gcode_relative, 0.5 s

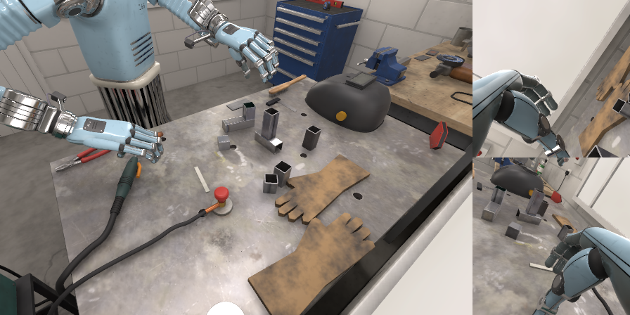R 239 -405 110, -1 22 -98, 97 25 5, 78, tips 16 42 128, 25 136 128, 6 136 127, -12 137 122, -28 140 106. L 524 -180 254, 44 5 -89, -66 70 -29, 76, tips 16 -43 128, 25 -135 127, 7 -135 127, -11 -136 123, -27 -139 107. Camera 569 -826 534, -10 72 -68, 99 16 2

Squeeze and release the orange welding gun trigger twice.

M2
